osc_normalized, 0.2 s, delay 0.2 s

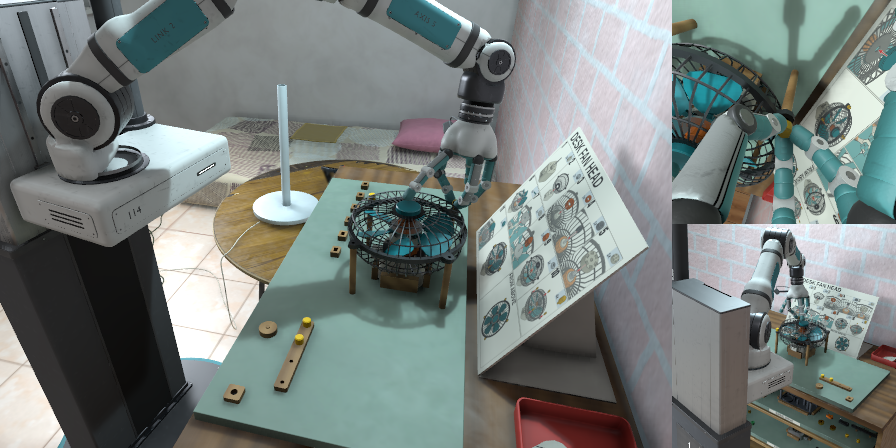R 616 298 147, -4 -21 -98, 94 -33 3, 7, tips 0 -10 144, 111 -36 130, 7 10 145, -7 10 145, -111 -36 130. Base. Camera 731 -505 567, -35 78 -52, 91 41 0

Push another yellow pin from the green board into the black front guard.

[0.000, 0.000, -0.005, 0.000, 0.000, 0.000, 0.60, 0.000, 0.000, 0.000, 0.000, 0.000, 0.000, 0.000, 0.000, 0.000, 0.000, 0.000, 0.000, 0.000, 0.000, 0.000, 0.000, 0.000, 0.000]
